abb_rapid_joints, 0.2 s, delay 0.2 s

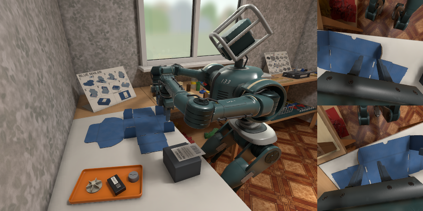R joints 91 56 -80 114 100 -91 54, 412 -202 96, 0 17 -99, -8 98 17, 40. L joints 94 18 -83 103 96 -88 90, 396 -17 95, 0 -14 -99, -8 99 -14, 40. Torso joints 248. Base. Camera 536 751 495, -12 -91 -40, -99 14 -3
T_ROB_R: MoveAbsJ [90.8,56.3,-80.0,113.7,99.9,-91.4,53.6], vmax, fine, tool0;
T_ROB_R: g_MoveTo 40.4;
T_ROB_L: MoveAbsJ [93.5,18.3,-83.4,102.8,95.6,-88.5,89.5], vmax, fine, tool0;
T_ROB_L: g_MoveTo 40.2;
Set_torso [248.3];
Set_base [0.0,0.0,0.0];

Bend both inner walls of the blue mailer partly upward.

T_ROB_R: MoveAbsJ [90.7,56.9,-81.2,99.6,93.5,-93.1,38.4], vmax, fine, tool0;
T_ROB_R: g_MoveTo 70.4;
T_ROB_L: MoveAbsJ [93.7,27.0,-85.2,98.0,95.5,-92.6,76.1], vmax, fine, tool0;
T_ROB_L: g_MoveTo 70.2;
Set_torso [249.6];
